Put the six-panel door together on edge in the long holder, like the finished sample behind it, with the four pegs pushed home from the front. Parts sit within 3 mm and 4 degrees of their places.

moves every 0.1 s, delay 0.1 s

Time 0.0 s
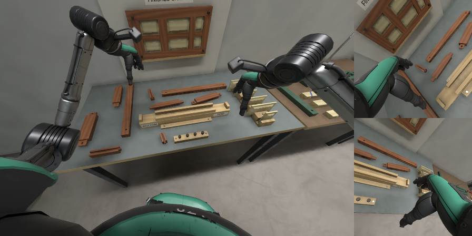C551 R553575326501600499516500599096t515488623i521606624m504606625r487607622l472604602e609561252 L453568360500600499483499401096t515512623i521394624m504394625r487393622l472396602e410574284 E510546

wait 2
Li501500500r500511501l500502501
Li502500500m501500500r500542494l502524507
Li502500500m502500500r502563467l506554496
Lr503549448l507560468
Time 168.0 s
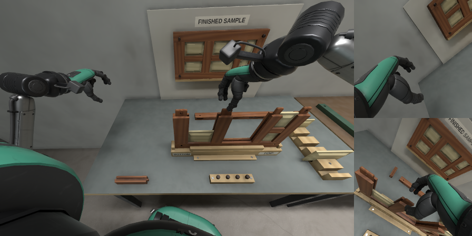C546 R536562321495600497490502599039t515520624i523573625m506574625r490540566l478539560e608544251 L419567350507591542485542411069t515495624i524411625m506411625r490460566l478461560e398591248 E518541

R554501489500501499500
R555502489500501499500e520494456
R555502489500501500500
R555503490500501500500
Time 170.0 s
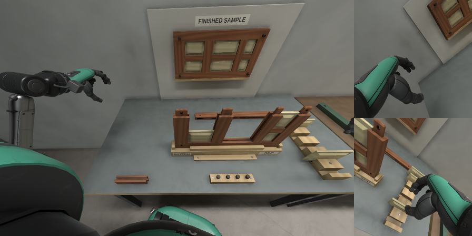C546 R651591303496600500496500600039t515520624i523573625m506574625r490540566l478539560e623541203 L419567350507591542485542411069t515495624i524411625m506411625r490460566l478461560e399590248 E518541

R516547508500502497500
R511538507
R506525505500501498500
R503513503
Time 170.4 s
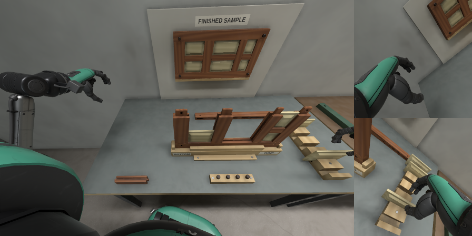C546 R659610305499600500499500600039t515520624i523573625m506574625r490540566l478539560e622548210 L419567350507591542485542411069t515495624i524411625m506411625r490460566l478461560e398590248 E518541

R500505501
hold
hold
hold
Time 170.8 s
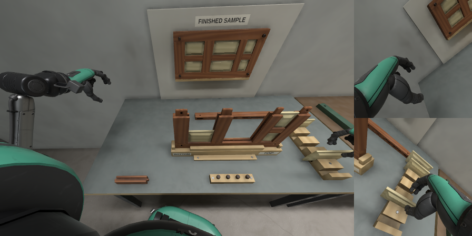C546 R659614306500600500499500600039t515520624i523573625m506574625r490540566l478539560e622549211 L419567350507591542485542411069t515495624i524411625m506411625r490460566l478461560e399590248 E518541

R501505500t500502500i500499500m500499500
R501511500500501500500t500510499i500495499m500495499r500500498l501500499
R500515499t500502500i500499500m500499500r501500500l501500500
R500517499499500499500t500510498i500494499m500495499r500500498l500500499
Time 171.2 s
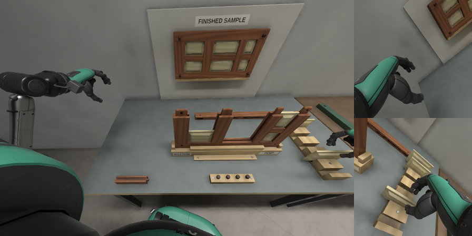C546 R660615306500600500499500600037t516521624i523573625m506573625r490540566l478539560e622550212 L419567350507591542485542411069t515495624i524411625m506411625r490460566l478461560e399590248 E518541

R501516499t499496501i501501501m500501501r500500501l500500501
R501513499
R500507500t500494501
Ri500501500
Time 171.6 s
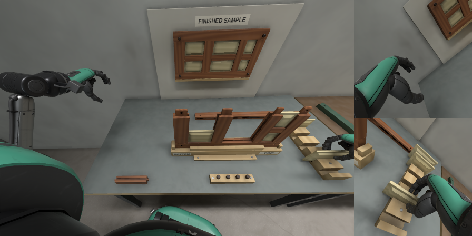C546 R660623305501600499500501600032t515524624i524570626m506571625r490540566l479539560e621553213 L419567350507591542485542411069t515495624i524411625m506411625r490460566l478461560e399590248 E518541

hold
hold
Rt501508500i497493500m498493500
Rt501515500i498491499m498490498
Rt502520496i499489497m499489496
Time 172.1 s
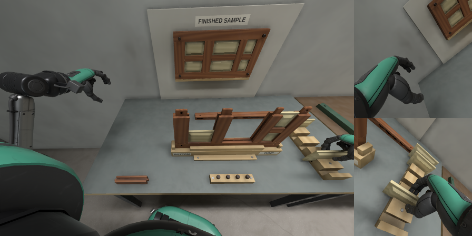C546 R660623306501600499500501600026t516526624i522567626m505568626r490540566l479539560e621553213 L419567350507591542485542411069t515495624i524411625m506411625r490460566l478461560e399590248 E518541

Rt503521494i500489496m500489495
Rt504524491i499489496m500489495
R500499500t503524490i499489496m500489495
Rt502525490
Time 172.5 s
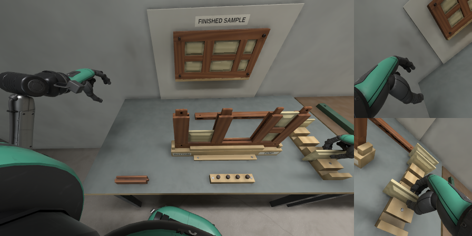C546 R660623306501600499500501600013t517535624i522563624m504562623r490540566l479539560e621553213 L419567350507591542485542411069t515495624i524411625m506411625r490460566l478461560e399590248 E518541

Rt502524490
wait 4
R500499501
hold
hold
hold
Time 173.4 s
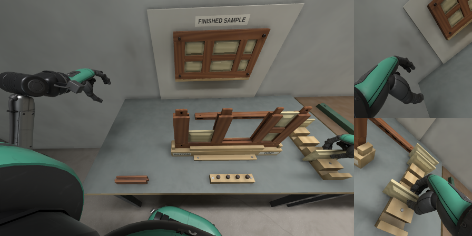C546 R660623306501600499500501600013t516535624i522563624m504562623r490540566l479539560e621553213 L419567350507591542485542411069t515495624i524411625m506411625r490460566l478461560e399590248 E518541

R500492500
R500484500
R499473501
R495465501
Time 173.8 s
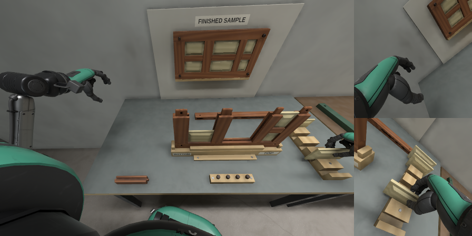C546 R660619306501600499500501600012t517535624i522563624m504562623r490540566l479539560e621552213 L419567350507591542485542411069t515495624i524411625m506411625r490460566l478461560e398590248 E518541

R487459501
R479455502
R473454503500500500500
R470454504
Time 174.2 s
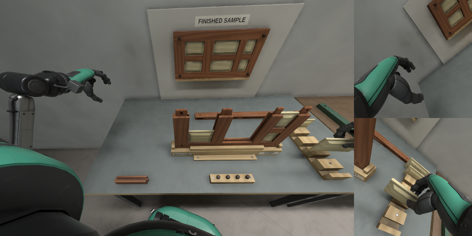C546 R653601307501600499500501600012t517535624i522563624m504562623r490540566l479539560e622546208 L419567350507591542485542411069t515495624i524411625m506411625r490460566l478461560e398590248 E518541

R469454504
R469454504500500501500
R470454504
R469455504
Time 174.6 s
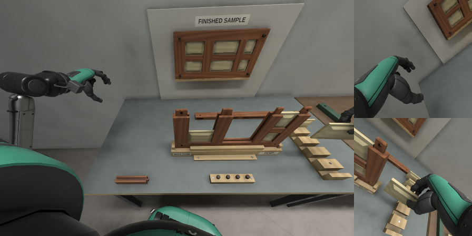C546 R640581309501600500500500600012t517535624i522563624m504562623r490540566l479539560e623540204 L419567350507591542485542411069t515495624i524411625m506411625r490460566l478461560e399590248 E518541

R468455504e501491506
R467456505501499501500
R465458505
R461462505
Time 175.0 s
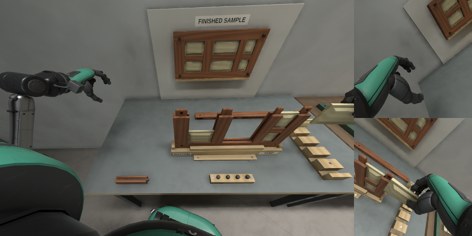C546 R626562311500600501500499600012t517535624i522563624m504562623r490540566l479539560e623537206 L419567350507591542485542411069t515495624i524411625m506411625r490460566l478461560e399590248 E518541

R457466506
R454471507
R451478508501500501500
R449484508
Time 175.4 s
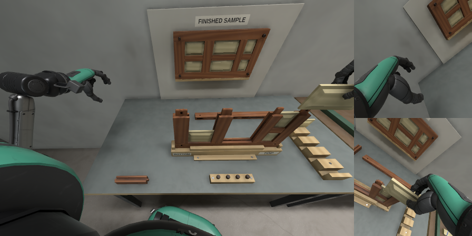C546 R607548314500600501500499600012t517535624i522563624m504562623r490540566l479539560e623536214 L419567350507591542485542411069t515495624i524411625m506411625r490460566l478461560e399590248 E518541

R448491508
R447496508
R447502508501500501500
R448506508e492500526
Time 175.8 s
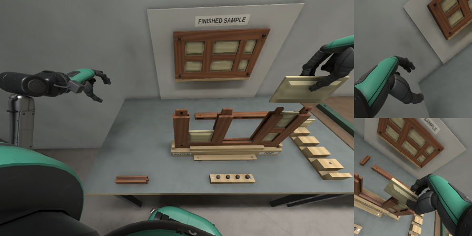C546 R587545317499600502500498600012t517535624i522563624m504562623r490540566l479539560e621537225 L419567350507591542485542411069t515495624i524411625m506411625r490460566l478461560e399590248 E518541

R452510507
R459511506
R473513504501500501500
R488512502
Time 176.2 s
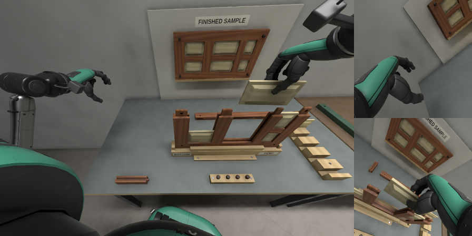C546 R564550321498600503500497600012t517535624i522563624m504562623r490540566l479539560e617538237 L419567350507591542485542411069t515495624i524411625m506411625r490460566l478461560e399591248 E518541

R497507500
hold
hold
R500500500
hold
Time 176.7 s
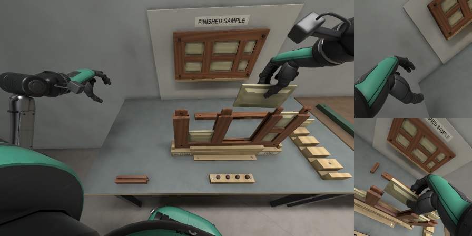C546 R563552321497600504500496600012t517535624i522563624m504562623r490540566l479539560e617539238 L419567350507591542485542411069t515495624i524411625m506411625r490460566l478461560e399591248 E518541

hold
hold
R500500499
R500500499
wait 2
R500498500499498500500
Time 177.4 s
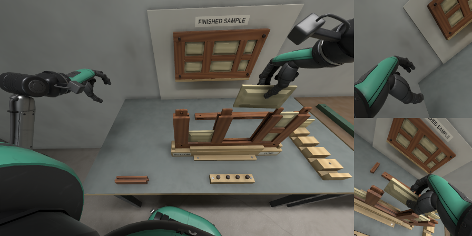C546 R563553321497600504500496600012t517535624i522563624m504562623r490540566l479539560e617540237 L419567350507591542485542411069t515495624i524411625m506411625r490460566l478461560e399591248 E518541

R501496501498496500500
R501495502498495499500
R500496502498496499500
R500498501
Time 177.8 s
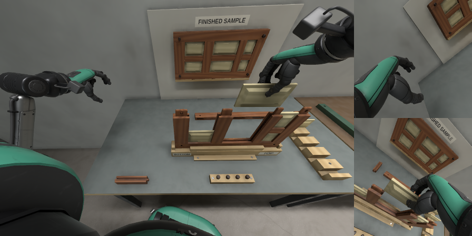C546 R563551321498600501494499600012t517535624i522563624m504562623r490540566l479539560e616539238 L419567350507591542485542411069t515495624i524411625m506411625r490460566l478461560e399591248 E518541

R500500500500499500500
hold
R500501500
R500505500
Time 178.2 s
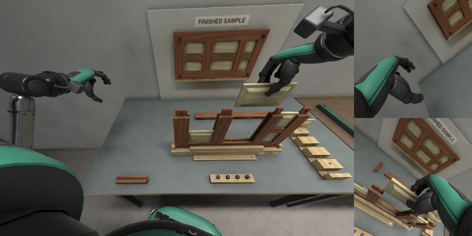C546 R563551321498600501493499600012t517535624i522563624m504562623r490540566l479539560e616539239 L419567350507591542485542411069t515495624i524411625m506411625r490460566l478461560e399591248 E518541

R500509500
R500512500
R500514500
R500516499
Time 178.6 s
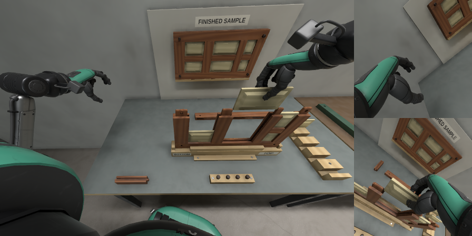C546 R563556322498600501493499600012t517535624i522563624m504562623r490540566l479539560e617540238 L419567350507591542485542411069t515495624i524411625m506411625r490460566l478461560e399591248 E518541

R500516499
R500513500
R500510500
R500505500
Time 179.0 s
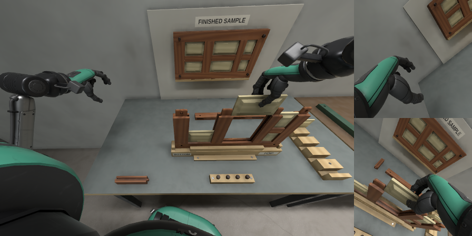C546 R563562321498600501493499600012t517535624i522563624m504562623r490540566l479539560e617543236 L419567350507591542485542411069t515495624i524411625m506411625r490460566l478461560e399591248 E518541

hold
hold
R500506500
R500514500
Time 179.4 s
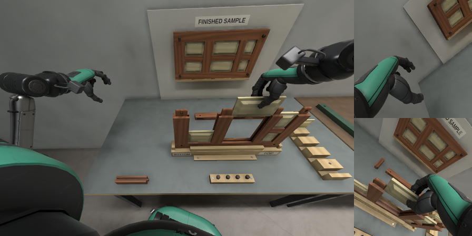C546 R563563321498600501493499600012t517535624i522563624m504562623r490540566l479539560e617544235 L419567350507591542485542411069t515495624i524411625m506411625r490460566l478461560e399591248 E518541

R500525500
R500533500e502508492
R500537500e502509491
R500538500e501511492
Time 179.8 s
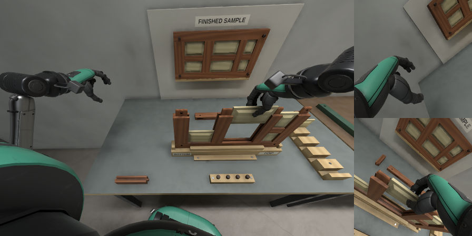C546 R563575321499600501493499600012t517535624i522563624m504562623r490540566l479539560e618546233 L419567350507591542485542411069t515495624i524411625m506411625r490460566l478461560e399590248 E518541

R500538500
R500538500
R500537500
R500535500
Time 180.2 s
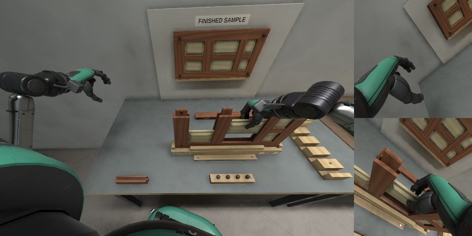C546 R563592321498600501492499600012t517535624i522563624m504562623r490540566l479539560e618551230 L419567350507591542485542411069t515495624i524411625m506411625r490460566l478461560e399590248 E518541

R500528500
R500521500
R500514500
R500510501
